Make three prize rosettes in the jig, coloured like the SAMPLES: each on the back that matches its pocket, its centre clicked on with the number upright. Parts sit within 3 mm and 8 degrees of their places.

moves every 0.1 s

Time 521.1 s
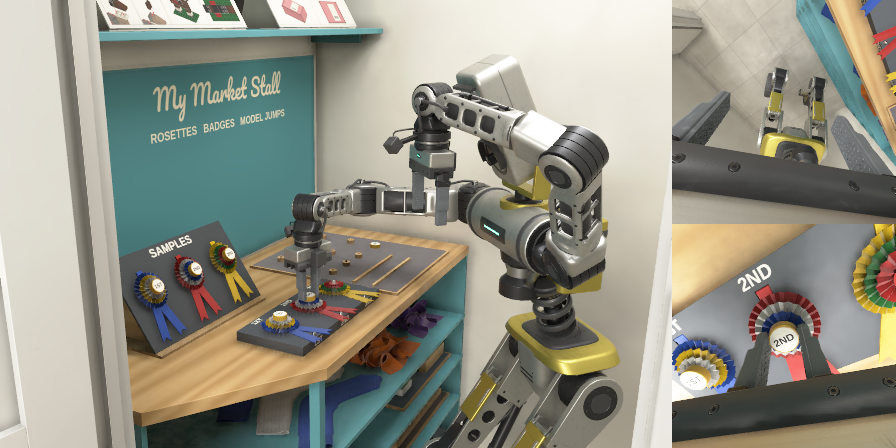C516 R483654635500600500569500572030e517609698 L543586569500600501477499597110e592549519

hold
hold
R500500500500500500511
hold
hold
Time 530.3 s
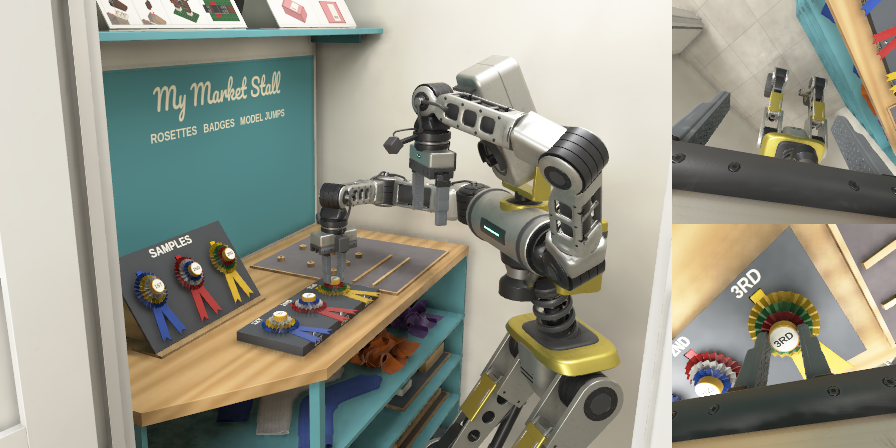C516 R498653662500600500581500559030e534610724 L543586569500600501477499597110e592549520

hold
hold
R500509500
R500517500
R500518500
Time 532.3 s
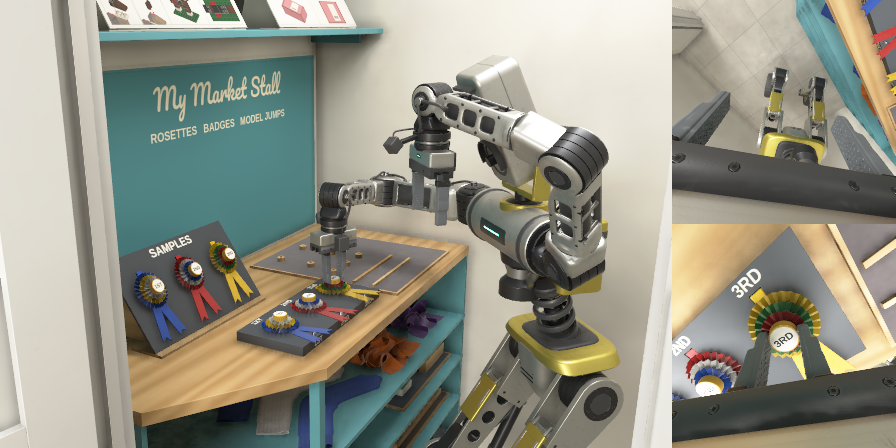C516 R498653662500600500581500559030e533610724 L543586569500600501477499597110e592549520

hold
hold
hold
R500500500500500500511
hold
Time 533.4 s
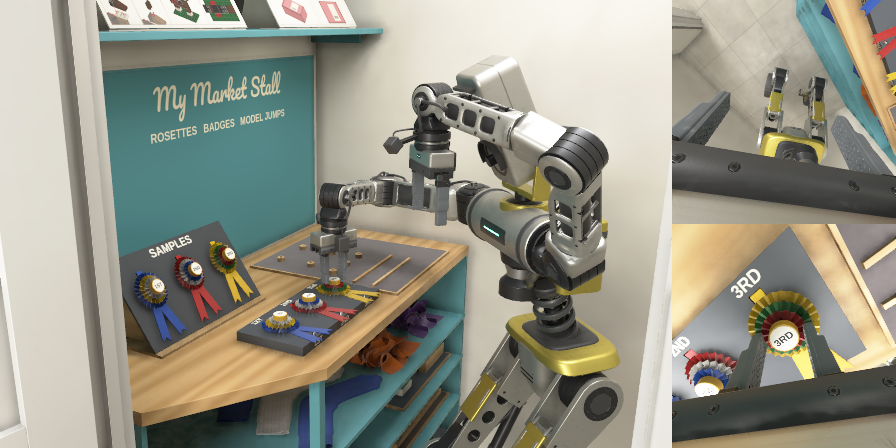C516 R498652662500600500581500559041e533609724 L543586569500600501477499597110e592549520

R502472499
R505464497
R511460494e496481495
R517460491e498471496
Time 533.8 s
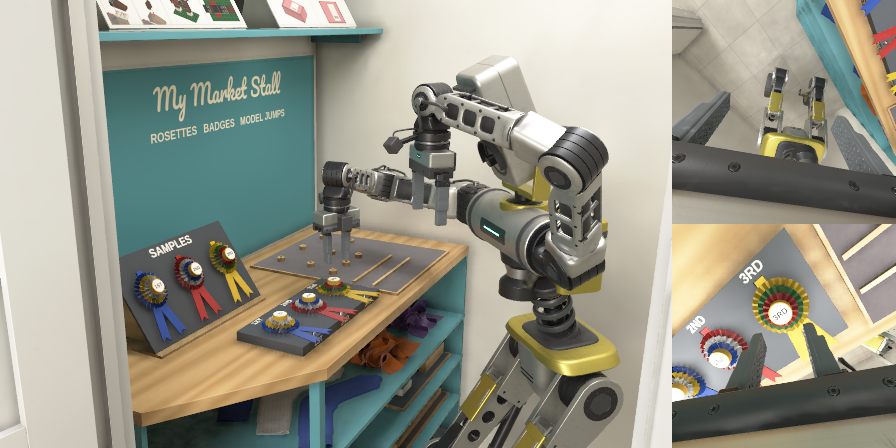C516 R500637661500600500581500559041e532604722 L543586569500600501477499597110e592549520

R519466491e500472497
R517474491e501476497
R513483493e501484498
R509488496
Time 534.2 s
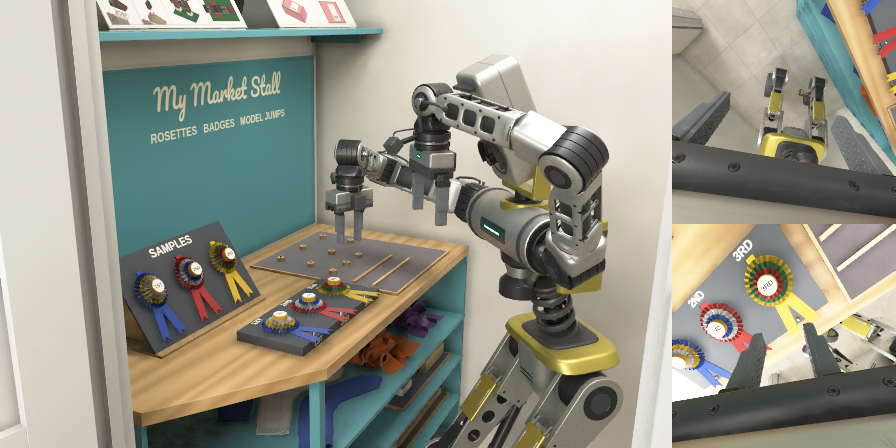C516 R508625657500600500581500559041e532593721 L543586569500600501477499597110e592549519

R505494498
hold
hold
hold
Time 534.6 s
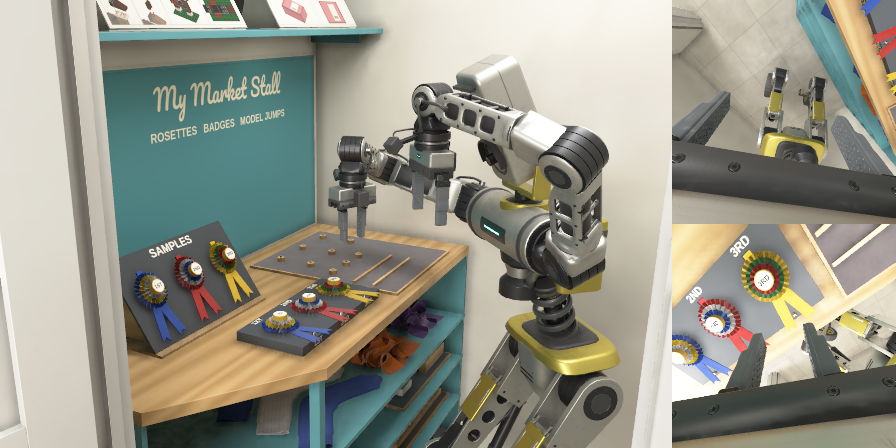C516 R509624657500600500581500559041e532592721 L543586569500600501477499597110e592549519

hold
hold
hold
hold
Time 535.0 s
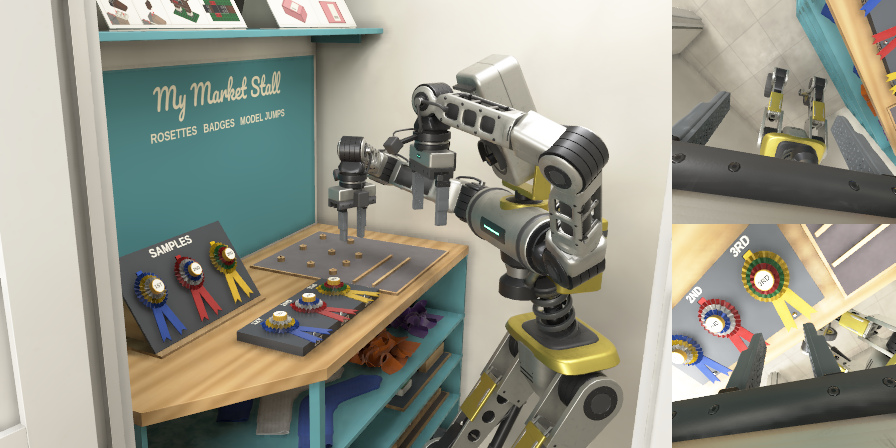C516 R509624657500600500581500559041e532592721 L543586569500600501477499597110e592549519

hold
hold
hold
hold
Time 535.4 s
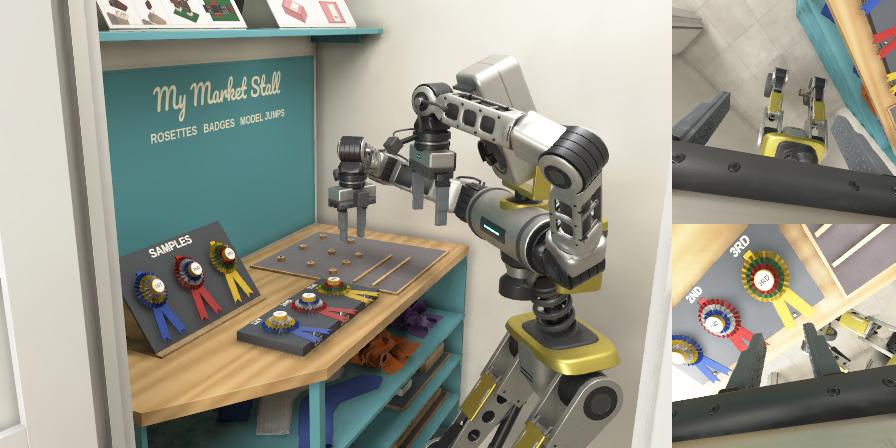C516 R509624657500600500581500559041e532592721 L543586569500600501477499597110e592549519

done
